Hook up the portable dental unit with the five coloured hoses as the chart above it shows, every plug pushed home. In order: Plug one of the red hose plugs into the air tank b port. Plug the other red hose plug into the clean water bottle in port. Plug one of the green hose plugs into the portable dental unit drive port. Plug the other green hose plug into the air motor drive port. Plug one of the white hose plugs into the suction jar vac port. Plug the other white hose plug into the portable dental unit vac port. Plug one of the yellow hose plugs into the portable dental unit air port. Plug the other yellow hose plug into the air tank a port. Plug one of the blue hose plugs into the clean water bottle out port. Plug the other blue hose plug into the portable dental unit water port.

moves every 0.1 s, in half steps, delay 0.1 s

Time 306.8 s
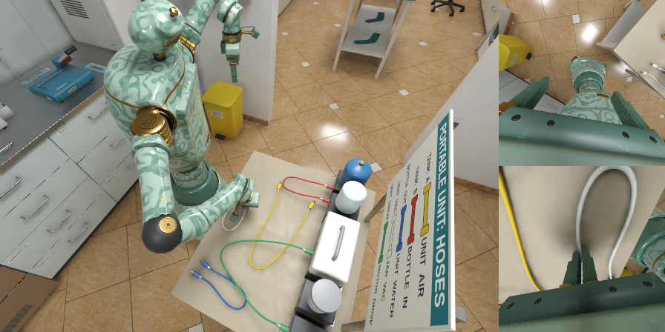C554 R490722360503598517401500515005e444635303 L481642471500600500499500400110e469583543

R506504492
hold
hold
R498496500
R498486498
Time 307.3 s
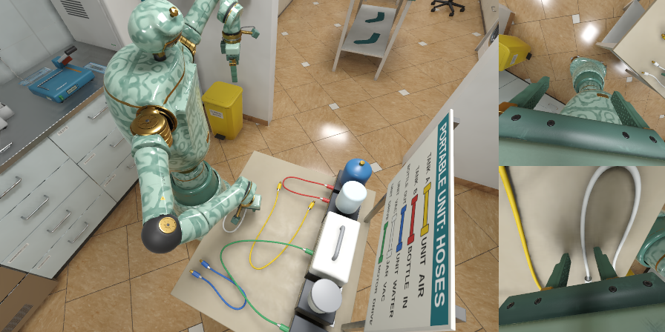C554 R491723359503598517401500515042e444635303 L481642471500600500499500400110e469583543

R500472500502502500494
R502458518512504498500
R503452538522506495490
R505464550526506495500
R505480554526508495500
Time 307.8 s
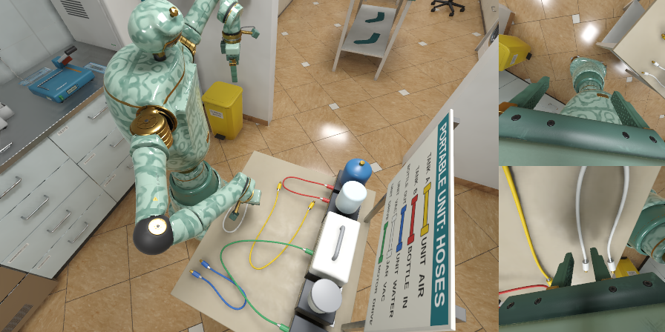C554 R491714363506596527402501518031e440634301 L481642471500600500499500400110e469583543

R505492546522506495500
R505494532516504496500
R500496516
R498498506502500500497
R500500500500500500497
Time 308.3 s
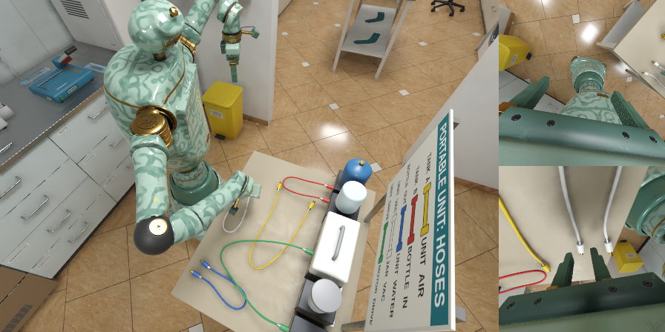C554 R492712372509591539402500522028e441635302 L481642471500600500499500400110e469583543

hold
hold
hold
R500506504500504500500
R502514508502510500500
R504524512502514500500
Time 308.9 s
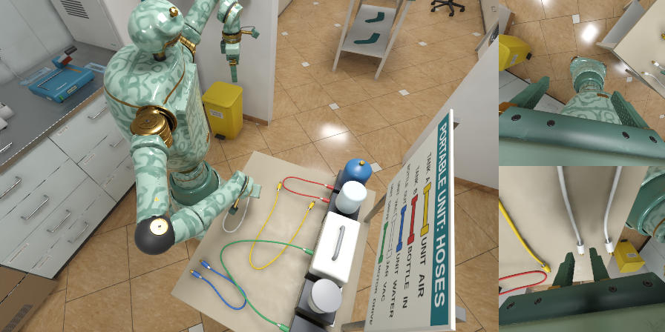C554 R492713372510591539403500524028e441635302 L481642471500600500499500400110e469583543

R506534516500516500500
R506538516500512500500e534510513
R506536514500506500500
R506526510
R500516508
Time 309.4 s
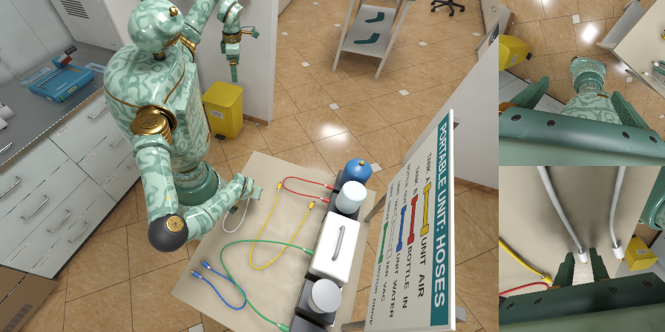C554 R494722376514591539406500533028e447637304 L481642471500600500499500400110e469583543

R500506504
R500502502500500500472
hold
hold
hold
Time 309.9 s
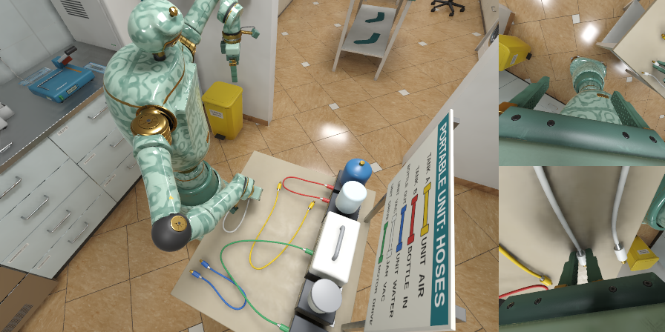C554 R495723377514591539406500534015e449638304 L481642471500600500499500400110e469583543

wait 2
R498488502
R498468500
R498438498
R498414498
R498394496
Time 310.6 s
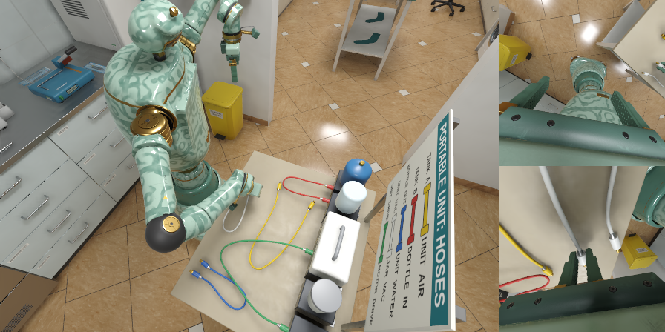C554 R494714376514591539406500534015e446636303 L481642471500600500499500400110e469583543

R500382492500502502500
R501380476500510502500
R505388456500522502500
R510406430500536500500
R514426406500548500500
